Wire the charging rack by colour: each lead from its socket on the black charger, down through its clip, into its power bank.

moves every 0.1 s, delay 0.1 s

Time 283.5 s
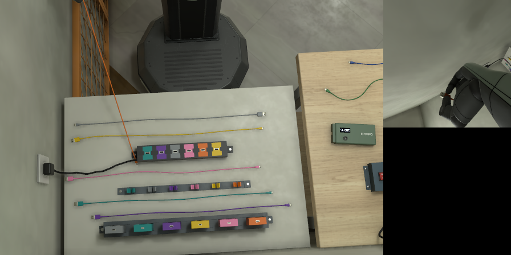C578 R408791427506403476441516421001t523542629i524570631m508554577r486551568e499809432

R498504503
R499504504
R499504504
R499504504500500499500
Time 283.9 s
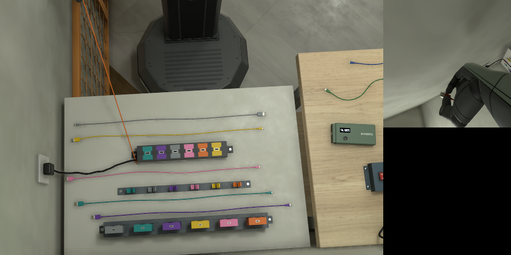C578 R407793428506403476441516421001t523542629i524570631m508554577r486551568e498809433

R499504504
R499503503
R499502501
hold
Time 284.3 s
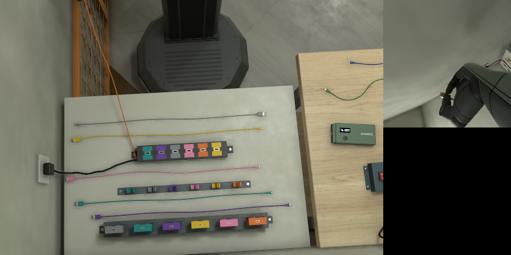C578 R407794429505403476441517421001t523542629i524570631m508554577r486551568e497809434

R500500500
hold
hold
hold
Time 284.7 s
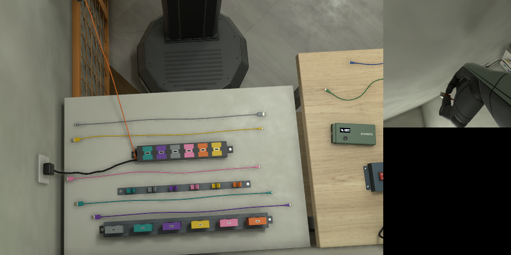C578 R407794429505403476441517421001t523542629i524570631m508554577r486551568e497809434

hold
hold
hold
hold
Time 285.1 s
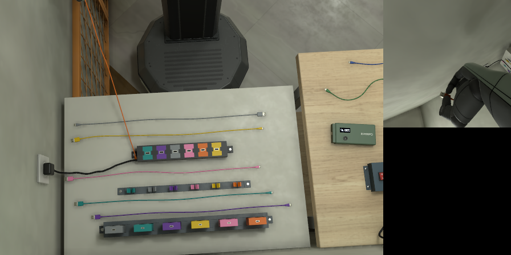C578 R407794429505403476441517421001t523542629i524570631m508554577r486551568e497809434

hold
hold
hold
R500500502
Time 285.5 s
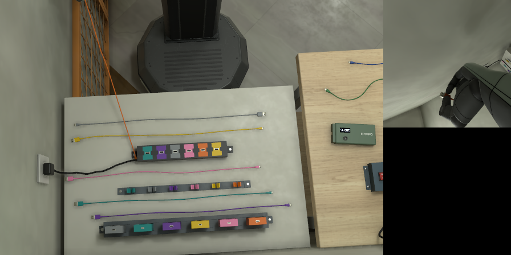C578 R407794429505403476441517421001t523542629i524570631m508554577r486551568e497809434

R500499504
R499497506
R499496508
R499496510
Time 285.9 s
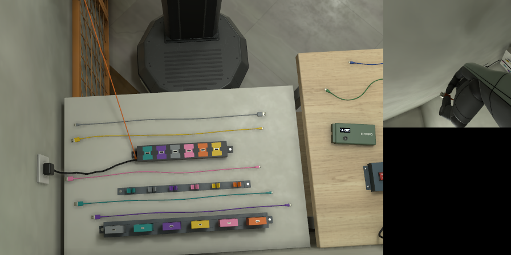C578 R406793432505403476441517421001t523542629i524570631m508554577r486551568e496809434

R498496510
R498494509500500501500
R500491507500501503500
R502482502500505509500
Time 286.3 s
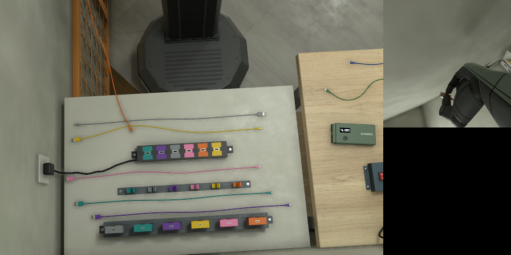C578 R406791436506403476440516421001t523542629i524570631m508554577r486551568e494809435

R504472497499509515500
R506462493499512521500
R509455489499515525500t501505498
R511452488498516526500t501506497i501495497m500500499
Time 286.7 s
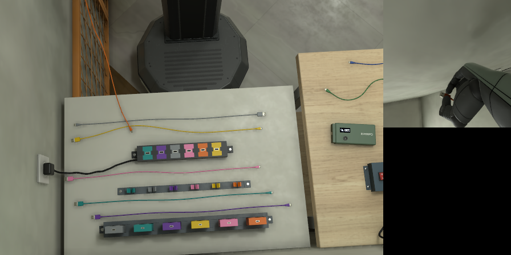C578 R409777434527407474427498431001t523542629i524570631m508554577r486551568e494809434

R512452487498516526500t501507497i501494497
R513453486498517526500t501508496i501493496
R514453484497517527500t501509496i501492496
R516455481497517526500
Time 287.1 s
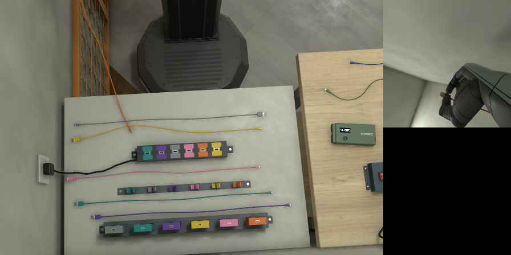C578 R416757427555424465420465452001t524542629i524570631m508554576r486551568e491808434

R518457478497517525500r500500499
R522458475496518525500
R525459472495518525500
R527462471494518525500
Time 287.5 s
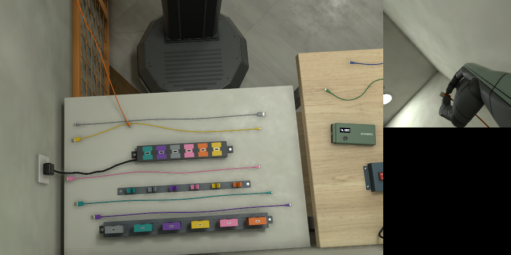C578 R425739416570447452431432475001t524542629i524570631m508554576r486551567e488808433

R528464471494518525500
R528466470494517525500
R530468469494517525500
R531472468494517525500
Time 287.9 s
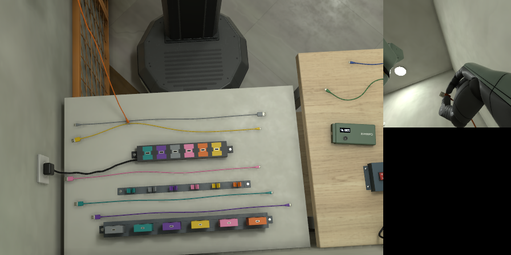C578 R439722401571473435463407499001t524542629i524570631m508554576r486551567e483807431

R532475467494517526500
R534479466493517526500
R535482464492517525500
R534485465492516523500
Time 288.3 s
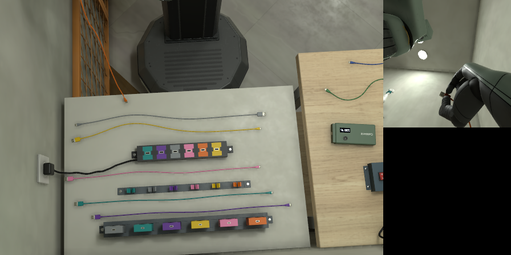C578 R452714387561490422499401512001t524542629i524570631m508554576r486551567e478806428

R532488468492515521500
R525492477493511516500
R516495486496507511500
R507498493498504505500
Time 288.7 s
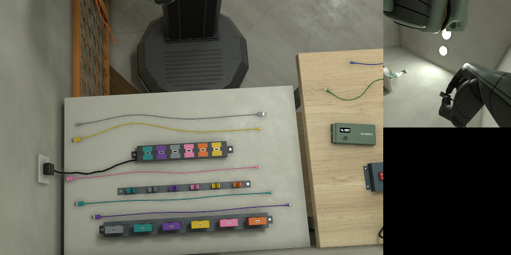C578 R464710374547497412531407520001t524542629i524570631m508554576r486551567e476805426

Rt500508496i501493496
Rt500505498i501496498
R500500500500500500500t500504498
Rr500500501
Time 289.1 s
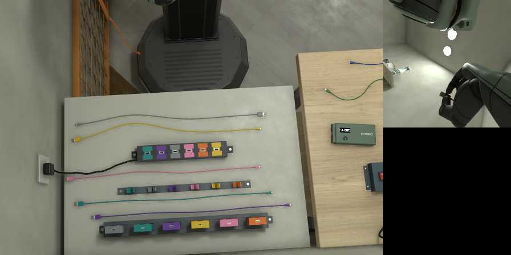C578 R464710373545497411533408520001t524542629i524570630m508554576r486551567e477805426

hold
Rm500500501
hold
hold
